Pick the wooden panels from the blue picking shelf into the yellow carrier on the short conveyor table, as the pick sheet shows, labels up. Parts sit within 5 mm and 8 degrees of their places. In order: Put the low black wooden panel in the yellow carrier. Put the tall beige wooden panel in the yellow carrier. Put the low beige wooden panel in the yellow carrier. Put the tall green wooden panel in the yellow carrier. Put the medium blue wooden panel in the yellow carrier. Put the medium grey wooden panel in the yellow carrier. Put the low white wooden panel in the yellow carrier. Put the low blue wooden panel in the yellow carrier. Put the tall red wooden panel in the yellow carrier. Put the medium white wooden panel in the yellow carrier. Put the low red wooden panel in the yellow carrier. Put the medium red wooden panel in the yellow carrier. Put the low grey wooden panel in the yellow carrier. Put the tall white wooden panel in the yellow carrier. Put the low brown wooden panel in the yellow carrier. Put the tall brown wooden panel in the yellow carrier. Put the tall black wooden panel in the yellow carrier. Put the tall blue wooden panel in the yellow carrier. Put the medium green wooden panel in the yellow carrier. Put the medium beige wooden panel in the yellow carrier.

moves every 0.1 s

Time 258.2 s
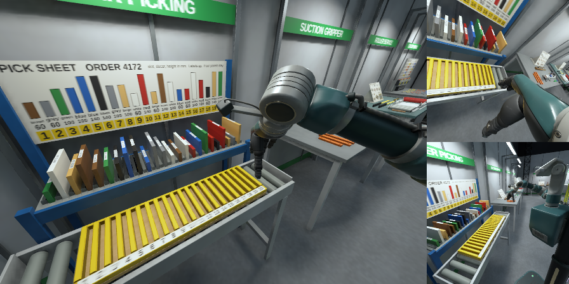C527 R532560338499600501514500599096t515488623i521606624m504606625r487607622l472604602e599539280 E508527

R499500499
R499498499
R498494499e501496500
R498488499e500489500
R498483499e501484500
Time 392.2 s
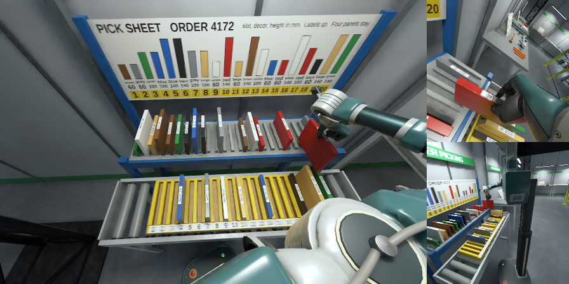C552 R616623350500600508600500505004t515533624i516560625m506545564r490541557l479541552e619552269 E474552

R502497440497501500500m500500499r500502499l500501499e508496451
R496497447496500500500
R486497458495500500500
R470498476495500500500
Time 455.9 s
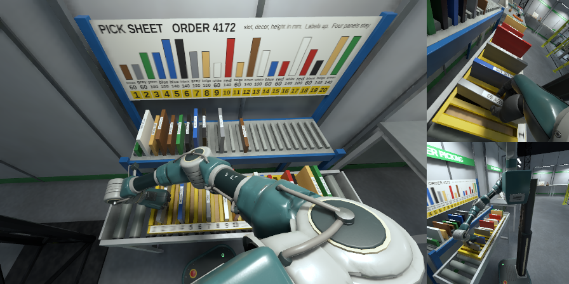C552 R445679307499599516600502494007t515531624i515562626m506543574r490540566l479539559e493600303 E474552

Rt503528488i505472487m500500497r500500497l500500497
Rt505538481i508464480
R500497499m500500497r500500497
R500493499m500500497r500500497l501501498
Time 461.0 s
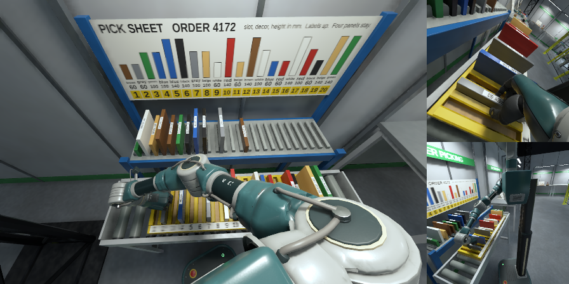C552 R445686307501599512600499502015t515526625i515568625m507543573r490541563l478540557e491603298 E474552

R500478500r500500502
R500462502501500500500m500500502r500500502
R500451506
R500445509502499500500
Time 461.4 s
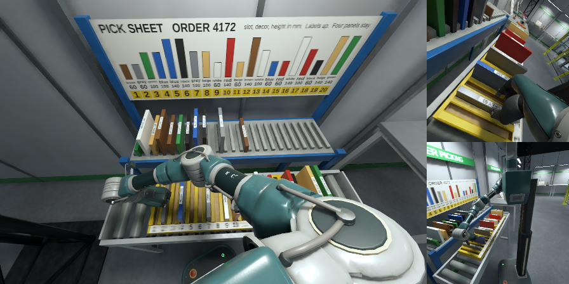C552 R445673308501599513600499502014t515526624i515568625m506543574r490540566l478539559e494598305 E474552

R500443511502499500500e505469525
R499445512503499500500e501460525
R499447513e499452524
R499452511502500500500e498455519
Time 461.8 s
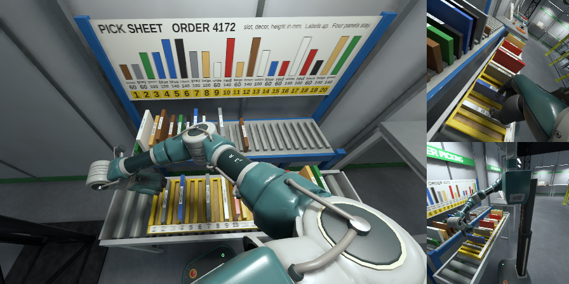C552 R445650313500599516600500504014t515526624i515568625m507543574r490540566l478539559e495584315 E474552

R499458509502500500500e499461514
R500468507e499470509
R500476505501499500500e499477506
R500485503e499487503
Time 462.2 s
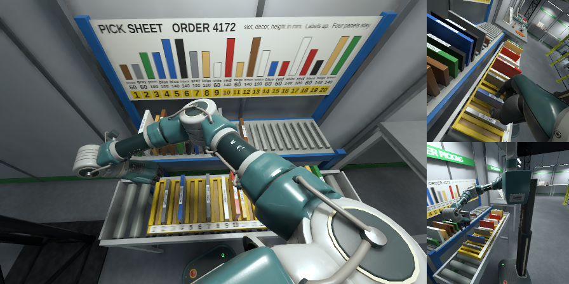C552 R445636316499598518600500504014t515526624i515568625m507543574r490540566l478539559e495570320 E474552

R500493500e499494501
hold
hold
hold
hold
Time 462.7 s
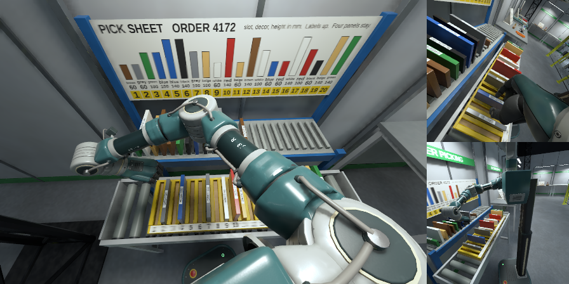C552 R445635317499598518600500505014t515526624i515568625m507543574r490540566l478539559e495569320 E474552

B500501500
B503506500
B508517500
R498500499 B514531501
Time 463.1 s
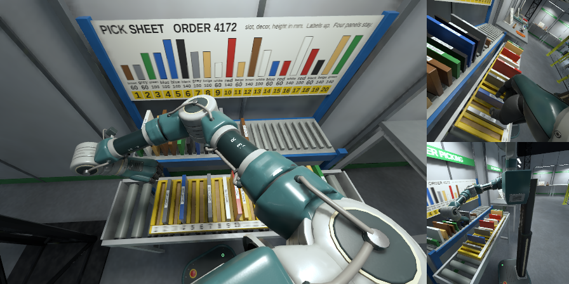C552 R444634317499598518600501505014t515526624i515568625m507543574r490540566l478539559e494569320 E474552

B519544501
B523553502
B525557501
B526558501
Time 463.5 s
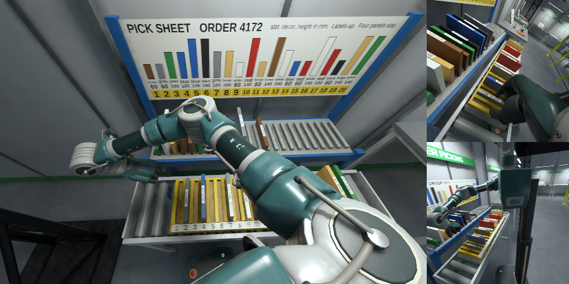C552 R444635317499598518600500505014t515526624i515568625m507543574r490540566l478539559e498569320 E474552

B525556501
B523552501
B519544501
B515533500
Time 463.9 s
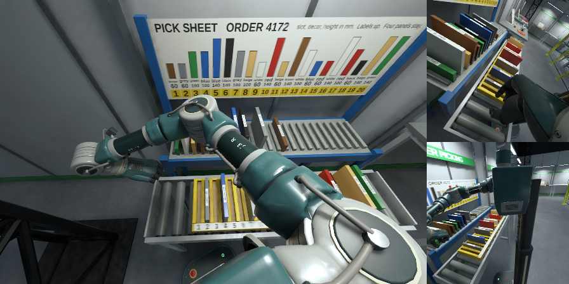C552 R445635317499598518600500505014t515526624i515568625m507543574r490540566l478539559e498569320 E474552

B509520500
hold
hold
hold
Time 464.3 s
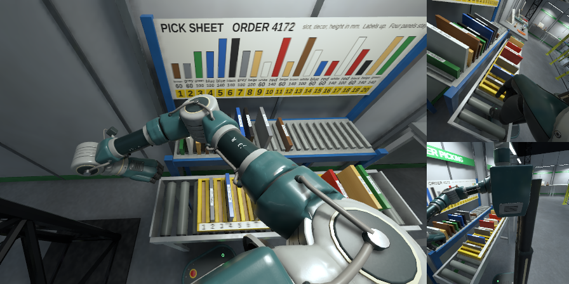C552 R445634317499598518600500505014t515526624i515568625m507543574r490540566l478539559e495569320 E474552

hold
hold
hold
hold
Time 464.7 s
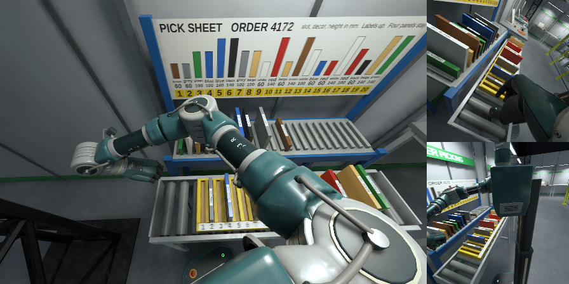C552 R445635317499598518600500505014t515526624i515568625m507543574r490540566l478539559e495569320 E474552

hold
hold
R506495512499500500500e503487505
R511491526e509474510
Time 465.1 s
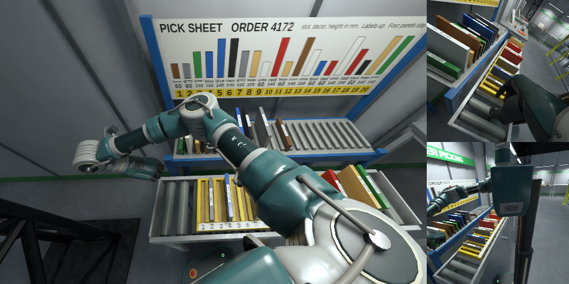C552 R446634320499598518600500505014t515526624i515568625m507543574r490540566l478539559e496567321 E474552

R516486540498501500500e512461512
R519484545497501500500e517465512
R520482549497501500500e519473512
R521484548497500500500
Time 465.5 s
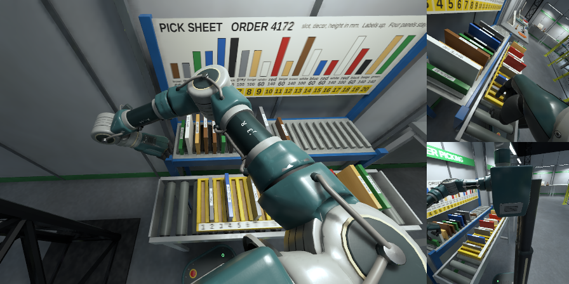C552 R453627338499599514600500504014t515526624i515568625m507543574r490540566l478539559e502553326 E474552

R520486549497500500500
R520490549
R520496549499500500500
R520499549
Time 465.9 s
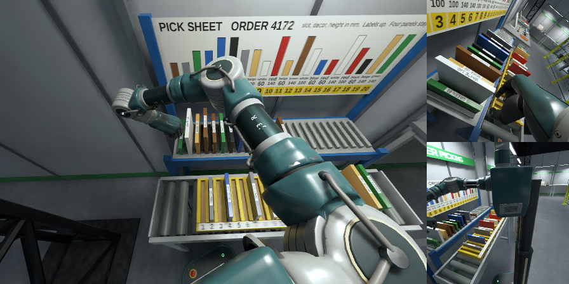C552 R461624358499599510600501504014t515526624i515568625m507543574r490540566l478539559e509550328 E474552

R519502546
R518502542
R515502535
R512501529
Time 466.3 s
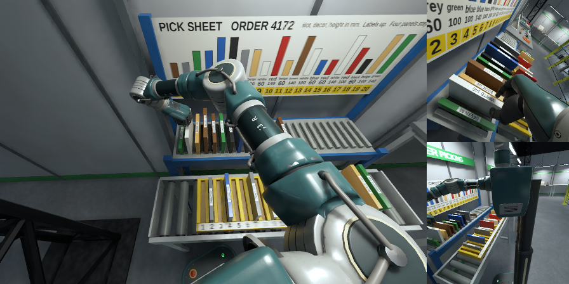C552 R468625375499599510600501504014t515526624i515568625m507543574r490540566l478539559e510552329 E474552

R509500521
R506499515
R503499507
R501500501
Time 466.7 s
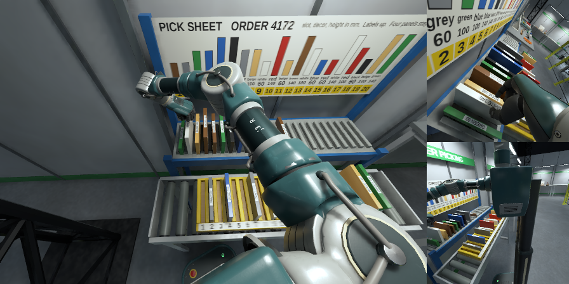C552 R470625381499599511600501504014t515526624i515568625m507543574r490540566l478539559e509554328 E474552

hold
hold
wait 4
R499499497
hold
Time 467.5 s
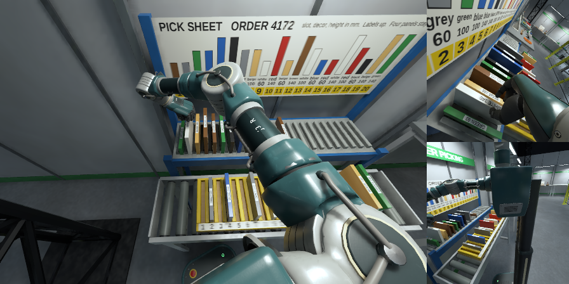C552 R470625381499599511600501504014t515526624i515568625m507543574r490540566l478539559e510554328 E474552

hold
hold
R501505499500500501500
R501512499
R501517498
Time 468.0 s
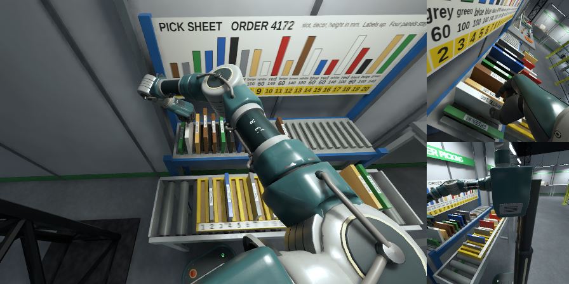C552 R470628381498599511600502504014t515526624i515568625m507543574r490540566l478539559e510555329 E474552

R500517498
R499514498500500500500
R500510498
R500505498
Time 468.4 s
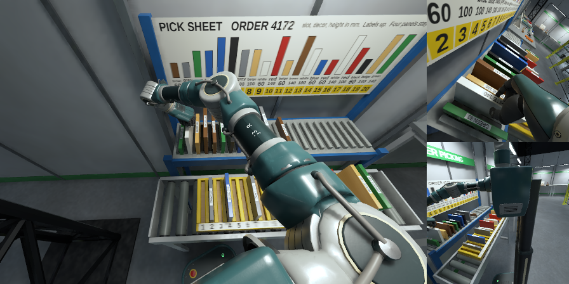C552 R471634381498599510600502504014t515526624i515568625m507543574r490540566l478539559e508559328 E474552

R500501498
hold
hold
Rt500505500i500495500
hold
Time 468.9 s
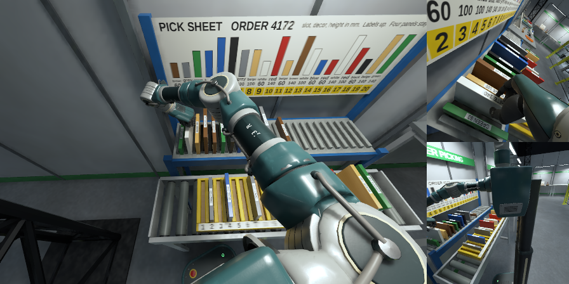C552 R470634381498599511600502504011t515529624i515566625m507543574r490540566l478539559e508559328 E474552

Rt500505500i500495500
Rt500504500i500495500
Rt499504500i500495500
Rt500502500i500499500
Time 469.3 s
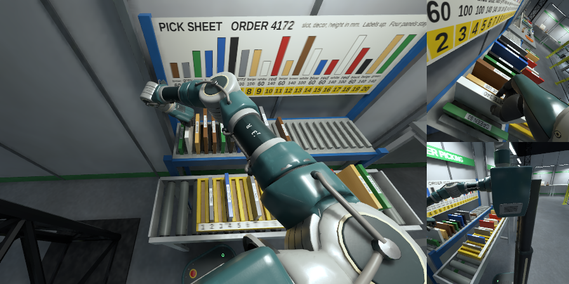C552 R470634381498599511600502504006t515532625i515563626m507543574r490540566l478539559e508559328 E474552

Rt501514495i502486495m500500498r500500499l501500499
Rt503528488i505472487m500500497r500500497l501500498
Rt505538480i508462479
Rm500500497r500500497l501500497
R500492497i507463479m500500497r500500497
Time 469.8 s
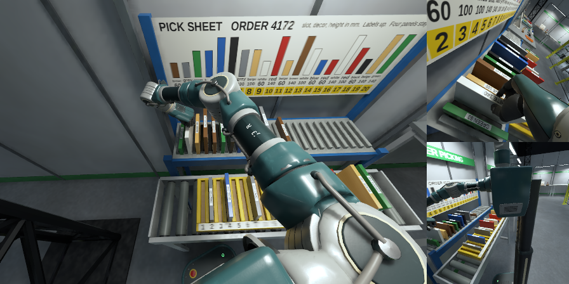C552 R470634381498599510600502504002t515535624i516561625m507543571r490540563l479540556e508559328 E474552

R500479495m500500497l500500498
R501471484500500500500m500500497r500500497l500500498
R501472467499500500500
R502481451m500500497r500500497l500501498
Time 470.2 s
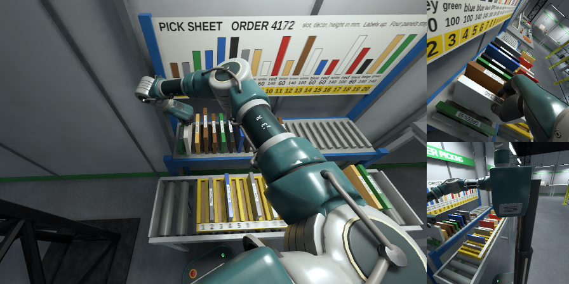C552 R471625372498599510600502504002t515535624i516561625m507544568r490540560l479540554e514552330 E474552

R502489443498500499500
R502495439m500500497r500501498l500501498e510483502
R501497439497500499500e504483500
R501497439e500483499
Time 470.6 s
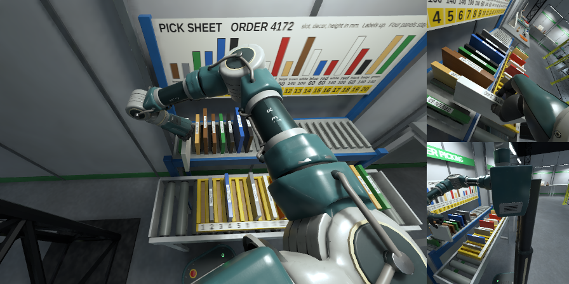C552 R471623349499600508600501505002t515535624i516561625m507544565r490541558l479541552e520545331 E474552

R502498438497501499500m500501498r500501499l500501499e497486498
R505497440497501499500e497487498
R509498441
R522498452497500499500r499501499
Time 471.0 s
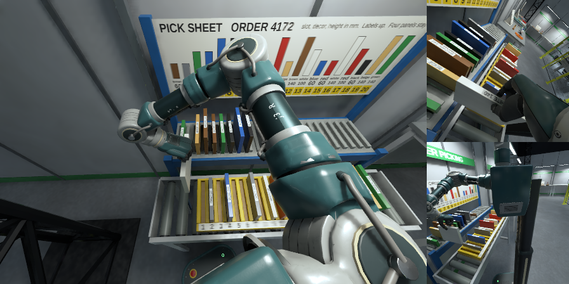C552 R475623326500600506600500504003t515535624i516561625m507545563r490541557l478542551e520541331 E474552

R539498470
R554499487
R560499497
R561499501498500499500
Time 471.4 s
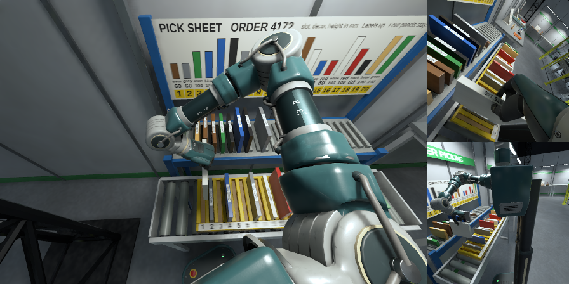C552 R496623321499600504600500504003t515535624i516561625m507545563r490542556l478542551e536539332 E474552

R559498502
R558498501
R558499501499500500500
R558499501
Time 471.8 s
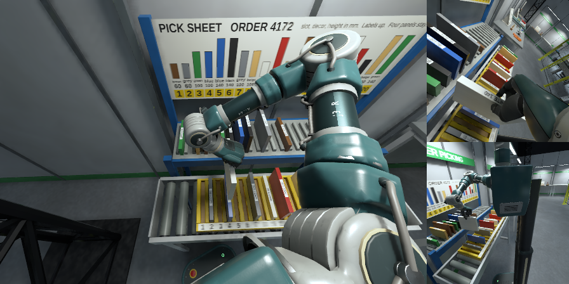C552 R520623323499600502600501505003t515535624i516561625m507545563r490542556l478542551e561538329 E474552

R559498501
R559498502
R559498502499501499500
R558499502
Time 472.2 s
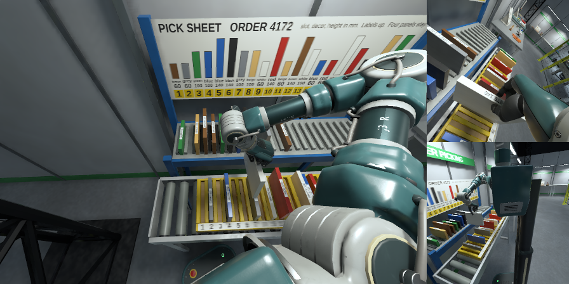C552 R544623324499600501600501504003t515535624i516561625m507545563r490542556l478542551e587542316 E474552

R557499501499500499500e561530445
R557499501e557534438
R559499501e548531433
R559498502
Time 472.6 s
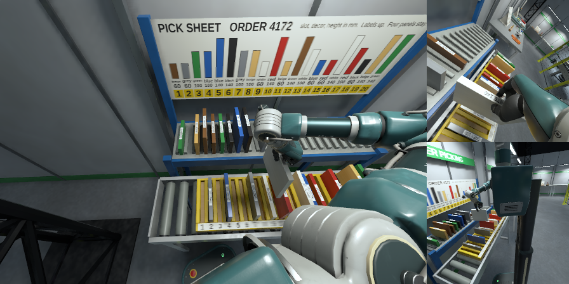C552 R567623326499600500600501504003t515535624i516561625m507545563r490542556l478542551e610553293 E474552

R559498502e530513437
R558501499500500499500e523501441
R560505494e517495443
R559509489
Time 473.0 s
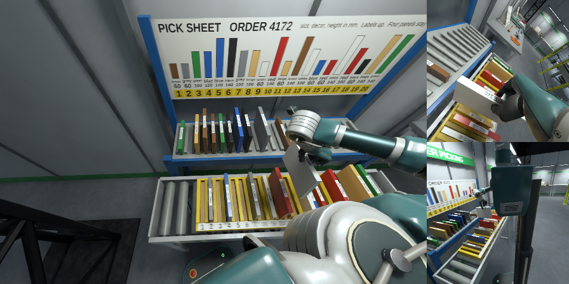C552 R591625325500600500600500504003t515535624i516561625m507545563r490542556l478542551e619556269 E474552

R555513484
R554515482
R553516481e502495454
R553518484e500497462
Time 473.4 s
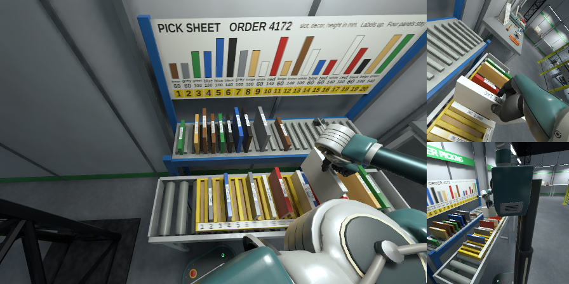C552 R613631318500600500600500504003t515535624i516561625m507545563r490542556l478542551e622554249 E474552

R553521489e499498474
R551523494e499498486
R547525496500500500500
R536526496
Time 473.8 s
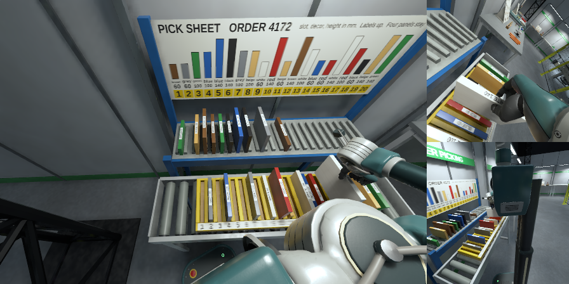C552 R633642315500600500600500504003t515535624i516561625m507545563r490542556l478542551e621554242 E474552

R522528494e500506505
R509525494e500509507
R503519494
R500511496
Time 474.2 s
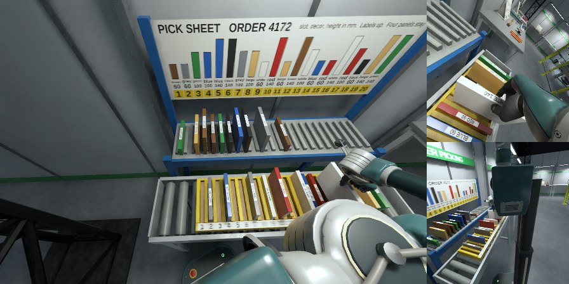C552 R638652313500600500600500504003t515535624i516561625m507545563r490542556l478542551e621556243 E474552

hold
R498500500
hold
hold
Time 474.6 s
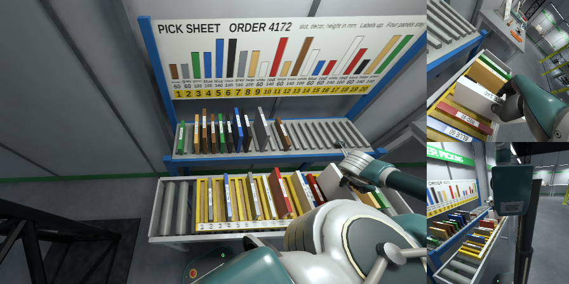C552 R638653313500600500600500504003t515535624i516561625m507545563r490542556l478542551e621556244 E474552

hold
hold
R498498501
R497498502
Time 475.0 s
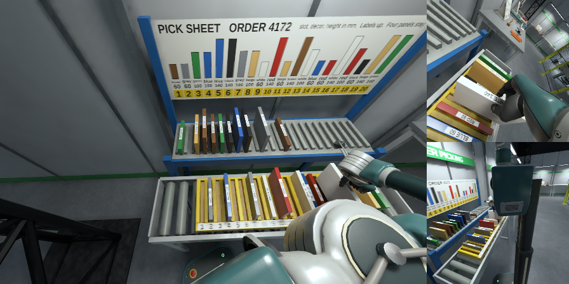C552 R638653313500600500600500504003t515535624i516561625m507545563r490542556l478542551e621556244 E474552

hold
hold
hold
R499502499500500499500
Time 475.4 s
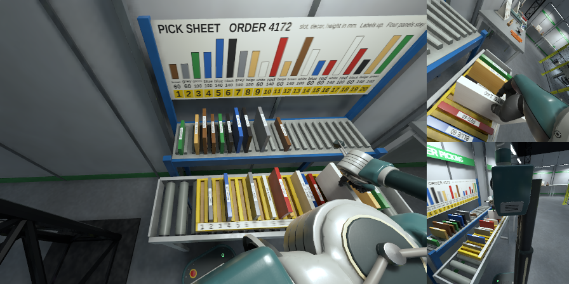C552 R637653313500600500600500504003t515535624i516561625m507545563r490542556l478542551e621556244 E474552

R499505498500501499500
R499509499500501499500
R500511499e500501514
R499513500e500499518
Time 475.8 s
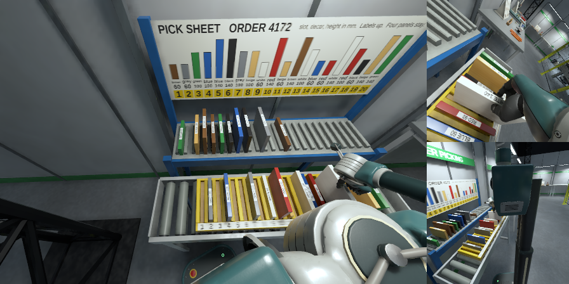C552 R638658313501600500600499503003t515535624i516561625m507545563r490542556l478542551e621557247 E474552

R499512501e500498521
R499510506e500495524
R499507512e498496530
R498503517e498493532
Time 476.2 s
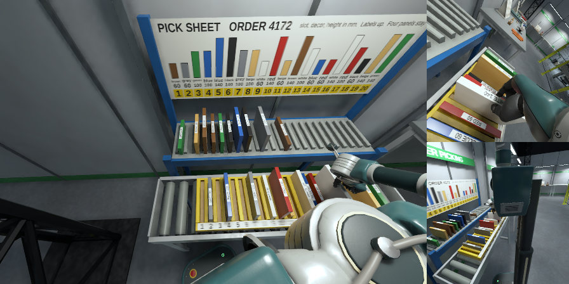C552 R637662316501600500600499503003t515535624i516561625m507545563r490542556l478542551e621555256 E474552

R498502516e497493530
R498503507502500500500e497496519
R499503496503500500500e498496507
R499507489505500500500e499496504
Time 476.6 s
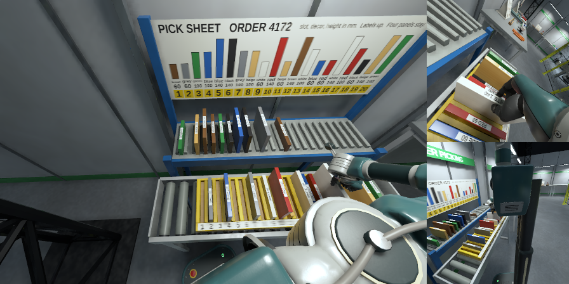C552 R638663318501600503600499503003t515535624i516561625m507545563r490542556l478542551e621552264 E474552

R500508486505500500500e499495504
R499505490
hold
hold
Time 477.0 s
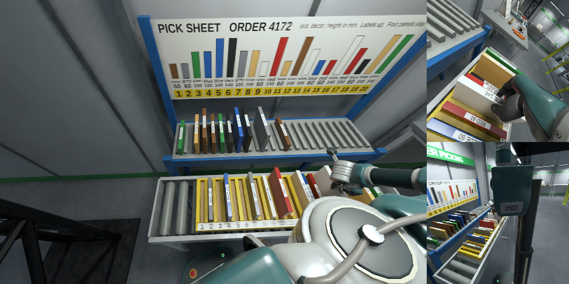C552 R637665315501600507600499503003t515535624i516561625m507545563r490542556l478542551e620550264 E474552

hold
R499500499t505528488i506470486r500501499
Rt501510497i501489497r500501500
Rt500499500i500501500r500499500e499499505
R500500499t500499500i500501500r500499500
Rt500499500i500502500
Rt500499500i500502500
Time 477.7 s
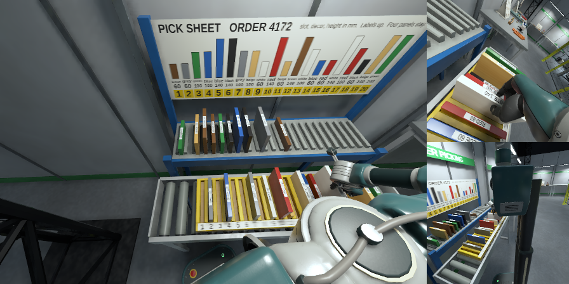C552 R638666315501600507600499503007t515532624i515563626m507545563r490542556l478542551e620550265 E474552

Rt500494500i500505500m500500502r500500501l500499501
Rt500493500m500497504r500499504l500500503
Ri500502500m500499507l500499503
Rt500498500m499499507r500499507l501497504
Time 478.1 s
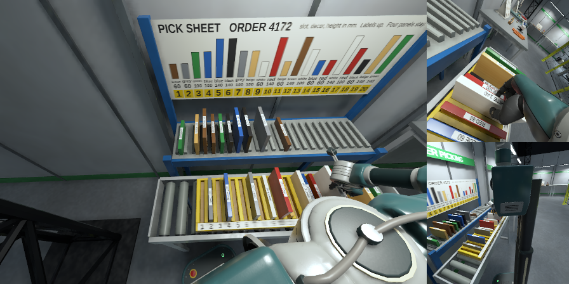C552 R638666315501600507600499503014t515526624i515568626m507542567r490541559l478541553e620550265 E474552

Rm499501506l501498505
Rm500500502r500500504l500500503e499498504
R499497499m500500502r500500502l500501503e499497505
R498486499m500500502r500500502l500500502e499488500
